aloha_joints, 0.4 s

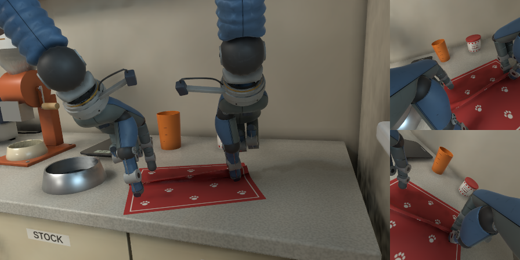R joints 105 -2 4 78 -14 11 0, 822 -180 907, 1 -4 -100, 96 27 0, 0, tips 27 63 199, 31 86 201, 11 72 101, -19 69 90. L joints 102 2 31 93 40 40 -29, 734 25 914, 6 -23 -97, -96 -27 0, 81, tips 26 -2 198, 27 -148 200, 11 -70 120, -19 -64 106. Torso joints 467. Camera 111 -353 1189, 91 35 -24, 34 -94 -6
[1.786, 0.031, 0.533, 1.618, 0.707, 0.707, -0.500, 0.53, 0.026, -0.002, 0.198, 0.027, -0.148, 0.200, 0.011, -0.070, 0.120, -0.019, -0.064, 0.106, 1.834, -0.040, 0.078, 1.363, -0.244, 0.184, 0.005, 0.00, 0.027, 0.063, 0.199, 0.031, 0.086, 0.201, 0.011, 0.072, 0.101, -0.019, 0.069, 0.090, 0.467]

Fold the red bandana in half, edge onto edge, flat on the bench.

[1.787, 0.031, 0.533, 1.619, 0.706, 0.707, -0.499, 0.53, 0.026, -0.002, 0.198, 0.027, -0.148, 0.199, 0.011, -0.070, 0.120, -0.019, -0.064, 0.107, 1.854, -0.039, 0.079, 1.381, -0.244, 0.180, 0.005, 0.00, 0.028, 0.078, 0.194, 0.033, 0.071, 0.196, 0.011, 0.071, 0.102, -0.019, 0.068, 0.090, 0.466]
